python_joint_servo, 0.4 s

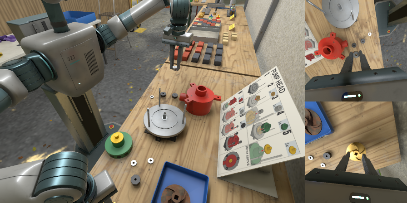R joints 97 65 -94 105 -87 91 -115, 561 -422 59, 0 0 -100, -42 -91 0, 48. L joints 126 43 -109 113 116 -86 153, 521 218 201, 0 0 -100, -100 2 0, 24. Torso joints 630. Base. Camera 753 -444 586, -36 65 -67, 88 47 -2
right.servo_j([1.695, 1.135, -1.642, 1.837, -1.511, 1.593, -2.013])
right.gripper.move(0.048)
left.servo_j([2.195, 0.753, -1.911, 1.978, 2.019, -1.501, 2.679])
left.gripper.move(0.024)
torso.move(0.630)
base.move(0.000, 0.000, 0.000)

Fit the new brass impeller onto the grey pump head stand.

right.servo_j([1.665, 1.138, -1.682, 1.844, -1.541, 1.532, -2.010])
left.servo_j([2.194, 0.754, -1.911, 1.979, 2.017, -1.500, 2.680])
left.gripper.move(0.000)
torso.move(0.631)
